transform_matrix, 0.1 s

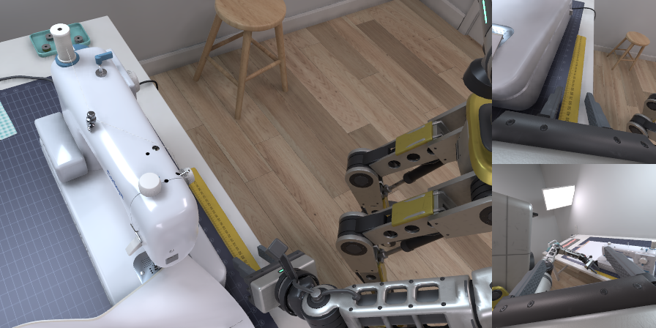R 271 -70 546, 3 100 -7, 100 -3 1, 110. L 413 447 25, 59 -54 -60, -71 -71 -7, 43. Camera 411 824 787, 6 -60 -79, -97 -23 10
right matrix: -0.006 1.000 0.028 0.271 0.070 -0.028 0.997 -0.070 0.998 0.008 -0.070 0.546; gripper: 0.110
left matrix: 0.388 -0.705 0.594 0.413 -0.461 -0.706 -0.537 0.447 0.798 -0.065 -0.599 0.025; gripper: 0.043

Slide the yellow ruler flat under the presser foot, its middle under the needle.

left matrix: 0.388 -0.705 0.594 0.415 -0.461 -0.706 -0.537 0.447 0.798 -0.066 -0.599 0.023
